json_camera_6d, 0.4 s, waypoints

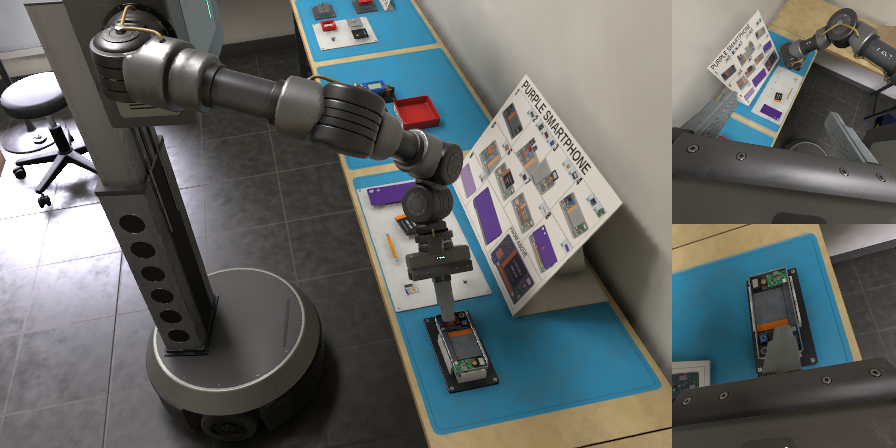R 205 166 1124, 18 98 0, -98 17 -8, 0. L -23 -595 1138, 42 91 -3, -89 40 -23, 110. Base. Camera 958, -7 -72 -69
{"right": {"position": [0.205, 0.166, 1.124], "rotation": [0.076, -0.018, -0.997, -0.982, 0.174, -0.078], "gripper": 0.000}, "left": {"position": [-0.023, -0.595, 1.138], "rotation": [0.200, -0.126, -0.972, -0.887, 0.399, -0.234], "gripper": 0.110}, "base": [0.000, 0.000, 0.000]}

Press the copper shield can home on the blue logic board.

{"right": {"position": [0.206, 0.172, 1.130], "rotation": [0.076, -0.019, -0.997, -0.982, 0.175, -0.078], "gripper": 0.000}, "left": {"position": [-0.023, -0.595, 1.138], "rotation": [0.200, -0.126, -0.972, -0.887, 0.399, -0.234], "gripper": 0.110}, "base": [0.000, 0.000, 0.000]}
